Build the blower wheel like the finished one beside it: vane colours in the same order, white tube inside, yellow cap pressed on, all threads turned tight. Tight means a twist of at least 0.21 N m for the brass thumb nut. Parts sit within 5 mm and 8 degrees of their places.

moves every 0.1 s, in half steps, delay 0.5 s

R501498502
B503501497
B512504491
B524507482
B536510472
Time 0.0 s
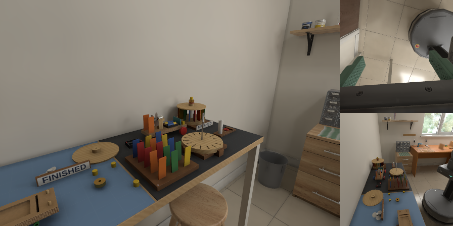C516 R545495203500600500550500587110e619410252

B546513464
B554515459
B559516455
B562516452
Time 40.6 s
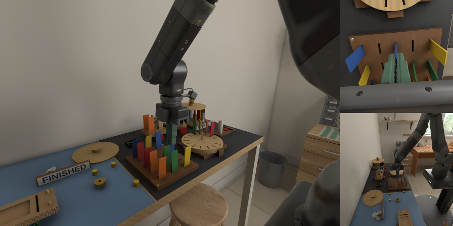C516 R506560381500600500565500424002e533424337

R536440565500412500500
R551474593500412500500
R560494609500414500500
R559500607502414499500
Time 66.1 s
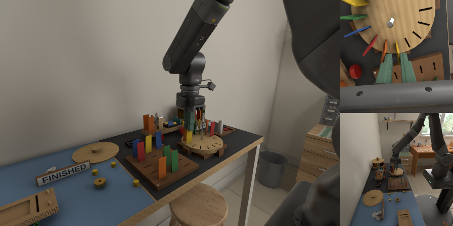C516 R521553397500600500548500412013e543422343

R463526438498488501500
R483532473498492501500
R498522492
hold
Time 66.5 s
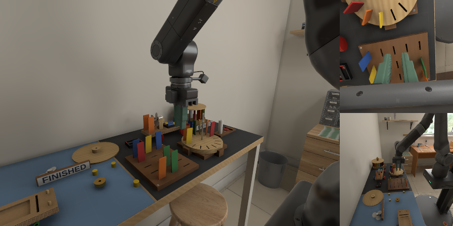C516 R511546381500600500557500418018e543417330

R502500499501500502500
hold
hold
R500512500
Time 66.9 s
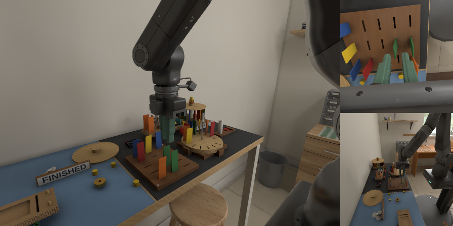C516 R502551367501600500564500423018e537418325

R500526500
R502534499
R502532499500500500482
R502520499
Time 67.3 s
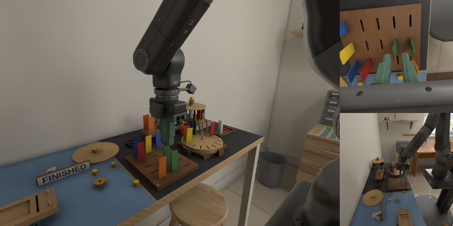C516 R502553367500600500565500424018e537418325

hold
hold
hold
hold
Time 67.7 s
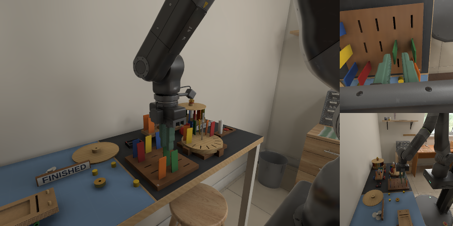C516 R502557367500600500565500424018e533421327

R502496499
R502482499
R502460499
R502426499500496500500
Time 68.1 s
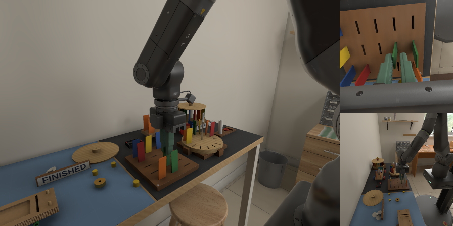C516 R502560367500600500565500424002e531422329

R505400502500492500500
R524400524500488500500
R546420548500486500500
R568452573500486500500
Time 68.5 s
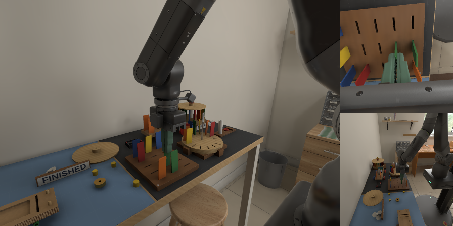C516 R502559367500600500565500424002e532421328

R582482588499488498500
R584510591499488498500
R575530582502488499500
R547556550502488499500
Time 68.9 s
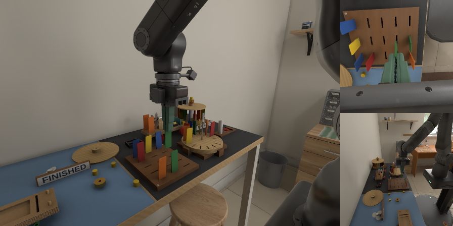C516 R504540369500600500569500427002e546414321

R518576517502492499500
R503570501502496499500
R501550497
R501524497
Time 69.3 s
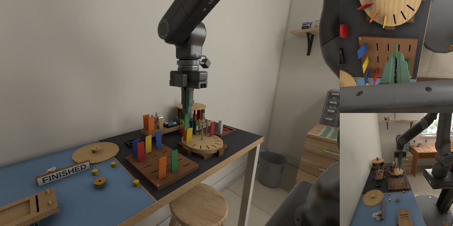C516 R520535386499600499575500434002e553414326

hold
hold
hold
R499504498
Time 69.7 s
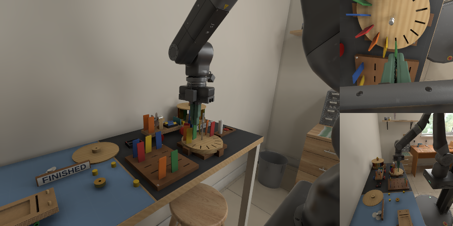C516 R526548393500600500579500439002e548419337

R499510498
R499512498
R502510499
R502508499
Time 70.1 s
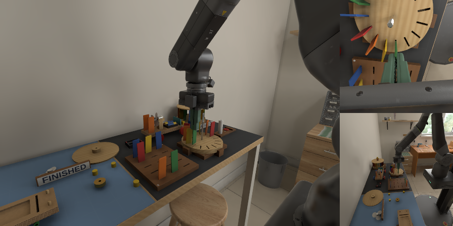C516 R526551393500600500579500439002e546420339

R501506497
hold
hold
hold
